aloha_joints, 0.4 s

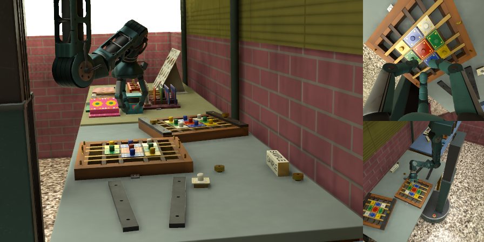R joints -45 -11 128 35 -95 125, 213 222 179, 1 1 -100, 33 -94 -1, 26, tips 0 -22 152, 19 11 152, -18 11 152. Torso joints 829. Base. Camera 104 -1409 438, 16 97 -19, 98 -17 -3
[-0.784, -0.200, 2.239, 0.619, -1.650, 2.190, 0.18, 0.000, -0.022, 0.152, 0.019, 0.011, 0.152, -0.018, 0.011, 0.152, 0.829, 0.000, 0.000, 0.000]

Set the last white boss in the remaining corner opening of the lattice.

[-0.693, -0.236, 2.244, 0.632, -1.646, 2.145, 0.18, 0.000, -0.022, 0.152, 0.019, 0.011, 0.152, -0.018, 0.010, 0.152, 0.829, 0.000, 0.000, 0.000]
